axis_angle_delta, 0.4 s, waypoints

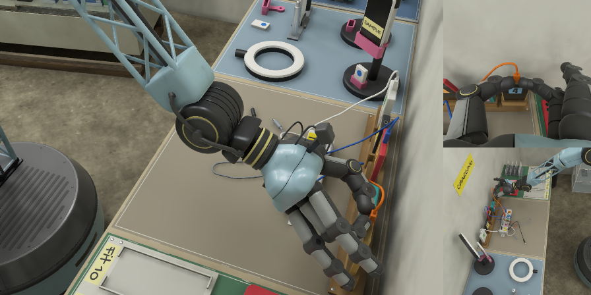R 1098 -173 163, 91 -6 -40, -6 -100 2, 4, tips 0 -16 160, 30 95 177, 0 12 162, -30 95 176. Camera 1022 -598 721, -23 64 -73, 94 33 -1

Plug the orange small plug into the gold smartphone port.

position: 0.1 0.1 0.0; gripper: 0.5; thumb: 0.0 -0.1 0.0; index: 0.0 -0.1 0.0; middle: 0.0 0.1 0.0; ring: 0.0 0.0 0.0
